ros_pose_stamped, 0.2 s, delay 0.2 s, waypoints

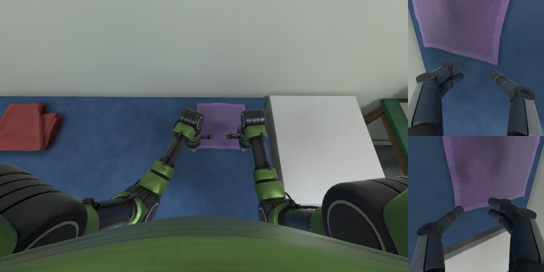R 466 -181 868, 39 0 -92, 92 0 39, 44, tips 0 -31 146, 12 30 146, -12 30 146. L 465 48 868, 39 0 -92, -92 1 -39, 45, tips 0 32 146, 12 -30 147, -12 -30 147. Base. Head 0 66. Camera 93 0 1741, 40 0 -91, 0 -100 0
right_pose: {position: {x: 0.4656, y: -0.1814, z: 0.8677}, orientation: {x: 0.694, y: 0.692, z: 0.139, w: 0.141}}
right_gripper: {position: 0.0444}
right_thumb: {thumb_x: 0.0000, thumb_y: -0.0313, thumb_z: 0.1457}
right_index: {index_x: 0.0115, index_y: 0.0301, index_z: 0.1464}
right_middle: {middle_x: -0.0115, middle_y: 0.0301, middle_z: 0.1465}
left_pose: {position: {x: 0.4651, y: 0.0478, z: 0.8682}, orientation: {x: -0.689, y: 0.696, z: -0.141, w: 0.143}}
left_gripper: {position: 0.0446}
left_thumb: {thumb_x: 0.0000, thumb_y: 0.0316, thumb_z: 0.1456}
left_index: {index_x: 0.0115, index_y: -0.0300, index_z: 0.1468}
left_middle: {middle_x: -0.0115, middle_y: -0.0301, middle_z: 0.1466}
base: {forward: 0.0000, left: 0.0000, turn_left: 0.000}
head: {pan: 0.001, tilt: 1.153}

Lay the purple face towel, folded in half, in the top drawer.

right_pose: {position: {x: 0.4657, y: -0.1811, z: 0.8677}, orientation: {x: 0.697, y: 0.689, z: 0.144, w: 0.141}}
right_thumb: {thumb_x: 0.0000, thumb_y: -0.0314, thumb_z: 0.1457}
right_index: {index_x: 0.0115, index_y: 0.0302, index_z: 0.1464}
right_middle: {middle_x: -0.0115, middle_y: 0.0302, middle_z: 0.1464}
left_pose: {position: {x: 0.4644, y: 0.0471, z: 0.8686}, orientation: {x: -0.689, y: 0.696, z: -0.142, w: 0.144}}
left_gripper: {position: 0.0447}
left_thumb: {thumb_x: 0.0000, thumb_y: 0.0310, thumb_z: 0.1455}
left_index: {index_x: 0.0115, index_y: -0.0301, index_z: 0.1467}
left_middle: {middle_x: -0.0115, middle_y: -0.0302, middle_z: 0.1465}
base: {forward: 0.0190, left: 0.0006, turn_left: 0.001}
head: {pan: -0.001, tilt: 1.154}
